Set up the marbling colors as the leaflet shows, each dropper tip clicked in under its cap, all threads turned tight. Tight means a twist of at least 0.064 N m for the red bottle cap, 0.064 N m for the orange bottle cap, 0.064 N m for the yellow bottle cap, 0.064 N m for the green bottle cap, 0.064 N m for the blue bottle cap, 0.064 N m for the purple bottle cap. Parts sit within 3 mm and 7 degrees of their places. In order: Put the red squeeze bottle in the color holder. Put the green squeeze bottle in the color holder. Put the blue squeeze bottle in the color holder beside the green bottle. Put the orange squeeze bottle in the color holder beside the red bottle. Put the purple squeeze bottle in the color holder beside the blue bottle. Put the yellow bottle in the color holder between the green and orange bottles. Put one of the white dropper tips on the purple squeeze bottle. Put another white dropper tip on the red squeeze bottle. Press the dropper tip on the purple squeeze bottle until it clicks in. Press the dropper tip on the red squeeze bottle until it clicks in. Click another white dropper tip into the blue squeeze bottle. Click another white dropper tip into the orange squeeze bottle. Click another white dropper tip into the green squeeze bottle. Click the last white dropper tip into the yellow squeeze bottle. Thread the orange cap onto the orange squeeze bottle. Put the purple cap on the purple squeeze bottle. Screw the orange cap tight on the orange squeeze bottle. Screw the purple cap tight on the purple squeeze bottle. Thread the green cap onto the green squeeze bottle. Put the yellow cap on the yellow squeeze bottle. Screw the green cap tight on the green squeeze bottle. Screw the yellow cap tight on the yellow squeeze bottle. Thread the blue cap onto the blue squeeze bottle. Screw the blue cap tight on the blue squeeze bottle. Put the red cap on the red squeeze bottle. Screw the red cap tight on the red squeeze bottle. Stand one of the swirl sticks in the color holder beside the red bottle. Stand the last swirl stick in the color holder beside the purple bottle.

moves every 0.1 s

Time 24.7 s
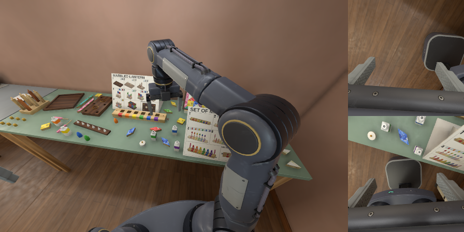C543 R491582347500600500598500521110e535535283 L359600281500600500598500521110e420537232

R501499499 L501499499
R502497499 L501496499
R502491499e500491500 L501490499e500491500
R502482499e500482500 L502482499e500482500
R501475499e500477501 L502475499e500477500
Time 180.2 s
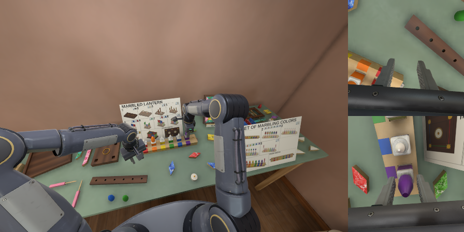C543 R524662380500600500475501597038e543556320 L451653328501600500418501443040e411550277

R500499499500442501500
R501499499500441500500
R500500499500441500500
R500499499501441500500
R500499499500440501500e513505503
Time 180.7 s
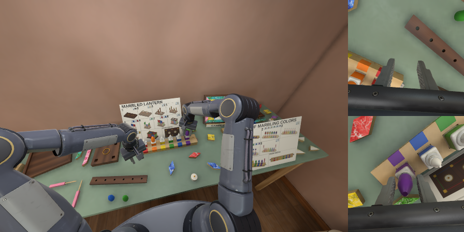C543 R524662380500600500403500524038e553559322 L451653328501600500418501443040e411550277

R500499499500441500500
R500500499500450500483
R500500499500472500500
R500499499500492500500
R499499499500499500500
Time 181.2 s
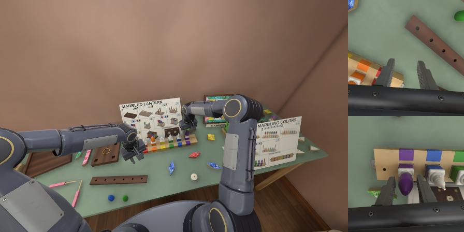C543 R524662380500600500405500468033e557561323 L451653328501600500418501443040e411550277

hold
hold
R500499499500500500494
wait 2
R501500499500525500500
R501500499500549500500
R500500499501560500500
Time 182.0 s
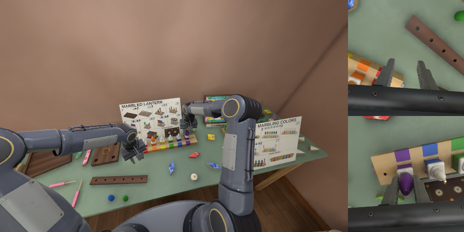C543 R524662380500600500400500491024e555560322 L451653328501600500418501443040e411550277

R500500499501560500500
R500500499500561500500
R500500499500560500500
R500500499500560500500e479497497
R500500499500560500500
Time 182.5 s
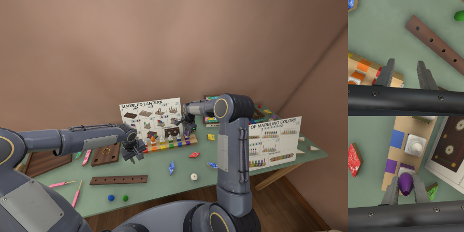C543 R524662380500600500455500589024e546557320 L451653328501600500418501443040e411550277

R500500499500561500500 L500499499
R500500499500561500500
R500500499500560500500
R499500499500559500500
R499500499500560500500
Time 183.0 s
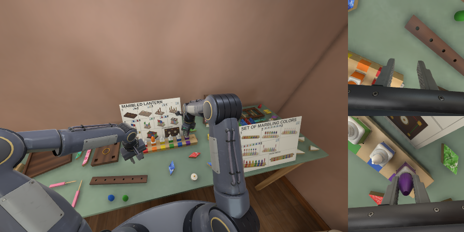C543 R524662380500600500550500586024e536556319 L451653328501600500418501443040e411550277

R500500499500561500500e476501497
R500500499501560500500
R500500499501561500500
R500500499500561500500
R500499500500560500500
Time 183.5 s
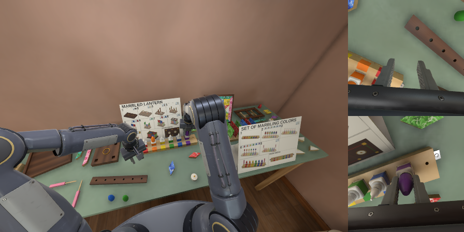C543 R524662380500600500599500483024e524557317 L451653328501600500418501443040e411550277

R500499499501560500500
R500500499501560500500e476508496
R500500499501560500500
R500499500500562500500
R500499500500561500500
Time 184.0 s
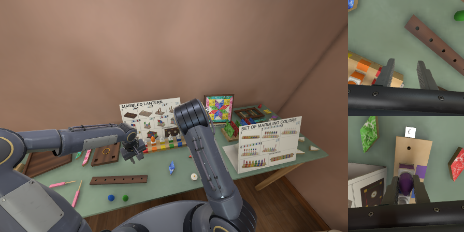C543 R524662380500600500530500405024e513561315 L451653328501600500418501443040e411549277

R500500499501561500500
R501500499501561500500e477514498
R501500499501561500500
R500500500500560500500
R500500499500561500500
